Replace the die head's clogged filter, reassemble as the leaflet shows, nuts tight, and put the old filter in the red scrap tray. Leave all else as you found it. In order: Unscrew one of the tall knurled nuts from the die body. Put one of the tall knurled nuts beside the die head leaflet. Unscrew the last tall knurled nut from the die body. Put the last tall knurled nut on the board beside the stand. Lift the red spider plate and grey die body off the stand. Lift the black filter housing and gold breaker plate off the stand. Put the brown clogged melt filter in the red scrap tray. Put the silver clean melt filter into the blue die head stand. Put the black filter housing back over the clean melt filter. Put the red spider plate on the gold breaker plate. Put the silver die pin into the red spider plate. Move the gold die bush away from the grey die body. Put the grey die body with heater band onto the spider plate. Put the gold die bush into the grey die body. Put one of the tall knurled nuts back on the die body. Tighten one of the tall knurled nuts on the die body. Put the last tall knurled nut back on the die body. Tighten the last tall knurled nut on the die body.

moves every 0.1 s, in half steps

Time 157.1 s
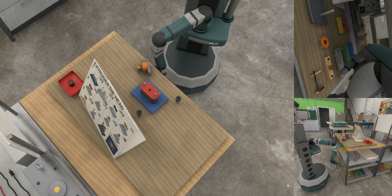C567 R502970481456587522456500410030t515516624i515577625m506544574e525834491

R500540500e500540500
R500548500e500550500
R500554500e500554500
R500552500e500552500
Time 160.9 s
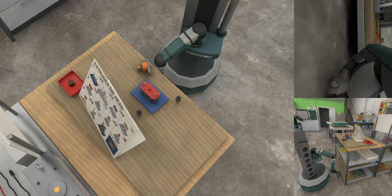C567 R500999479442579520467500406029t515516624i515576625m506544574e531900493

Rt500505500i500495500
Rt500504500i500495500
Rt500504500i500495500
Rt500504500i500495500
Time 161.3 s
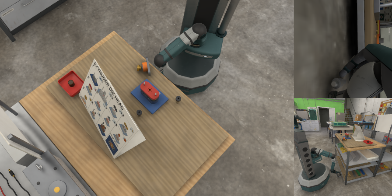C567 R500999479442579520467500406020t515522624i515570626m506544574e531900493

Rt500504500i500494500
Rt500504500i500495500
Rt500504500i500494500
Rt500504500i500499500
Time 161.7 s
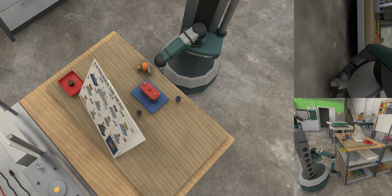C567 R500999479442579520467500406013t515526624i515565626m506544574e531900493

Rt500505500
Rt500505500
Rt500505500
Rt500501500i500498500
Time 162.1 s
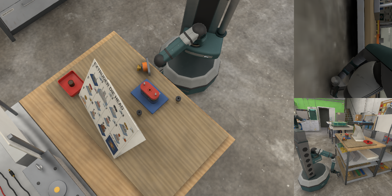C567 R500999479442579520467500406008t515531625i515565626m506544574e531900493

Rt500504498i500493498m500500499
Rt501507497i501490497m500500497
Rt501506498i501493498
Rm500500497
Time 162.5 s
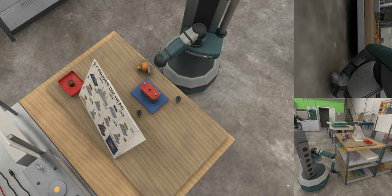C567 R500999479442579520467500406005t516533623i516561625m506544572e531900493

Rt500505499m500500497
Ri501494499m500500497
Rt500506499m500500497
Rm500500497
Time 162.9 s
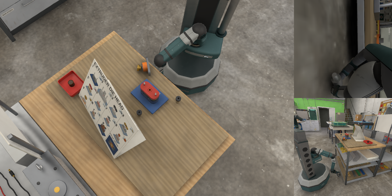C567 R500999479442579520467500406005t516533624i516561625m506544568e531900493

Rt500507498i500493498m500500497
Rt500505499i500494499
Rt500502500i500498500m500500501
Rt500499500i501501500m500500502
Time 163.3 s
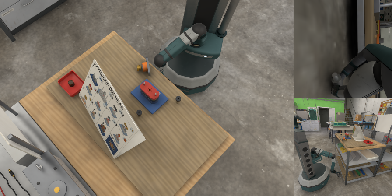C567 R500999479442579520467500406005t515532624i515562626m506544566e531900493

Rt500497500i500503500
Rt500495500i500505500
Ri500504500
hold
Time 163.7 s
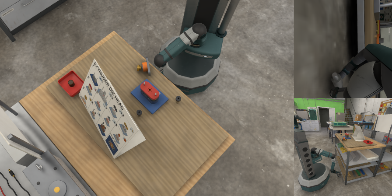C567 R500999479442579520467500406012t515528624i516566626m506544568e531900493

hold
Ri500502500
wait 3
R501500498
R503500500
R506500500
R506500500
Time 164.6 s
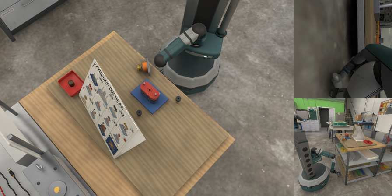C567 R501999479442579520467500406014t515528624i516568626m506544568e531900493

R506500500i500499500
hold
R501500498500500500500
hold
R500500500
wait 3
R501500498
hold
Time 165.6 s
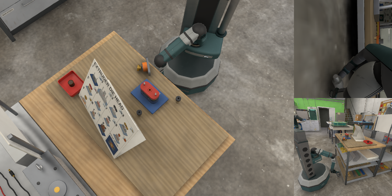C567 R502999478442579519467499406013t515527624i516567626m506544568e531900492

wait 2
Rt500504500i499494500m500499507
hold
Rt500504500i500494500
Rt500504500i501493500
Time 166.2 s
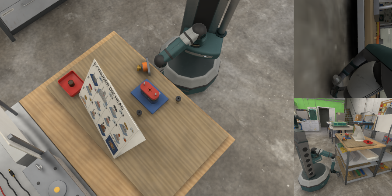C567 R502999478442579519467499406007t515531624i515563626m506543574e531900492

Rt500504500i500498499
Rt500503499i501494498m500500499
Rt501511496i502487495m500500497
Rt502517494i504480493
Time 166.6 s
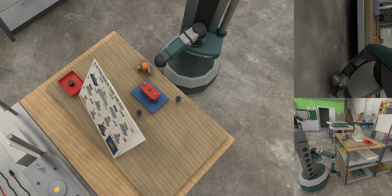C567 R502999478442579519467499406005t515532624i516560625m506543574e531900492

Rt502519493m500500497
Ri503481493m500500497
R502500501m500500497
Rm500500497
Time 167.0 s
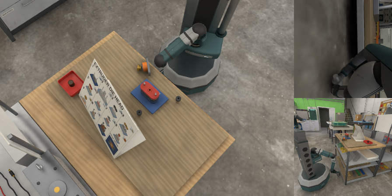C567 R502999479442579519467499406003t516533624i517560626m506543570e531900492

Ri502480492m500500497
R500498500
R500494500t502517494m500500497
R500488500
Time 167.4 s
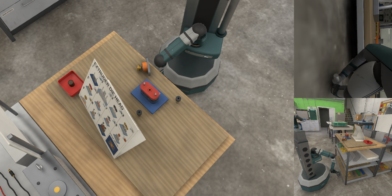C567 R502999479442579520467499406003t516533624i516560626m506543567e531899492

R500482500m500500497
R498474499
R500470500
R500468500m500501499
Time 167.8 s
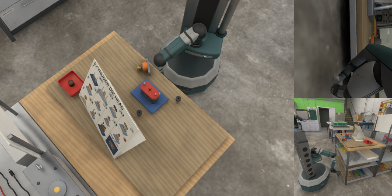C567 R502999478442579519467499406004t516533624i516560626m506544564e530894491

R500470500
R500478500
R500490500
hold
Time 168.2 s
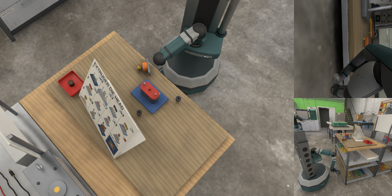C567 R502999478443579519467499406004t516533624i516560626m507544563e529890490

hold
hold
R500496500
R500488500e500488500
R500476500e500476500
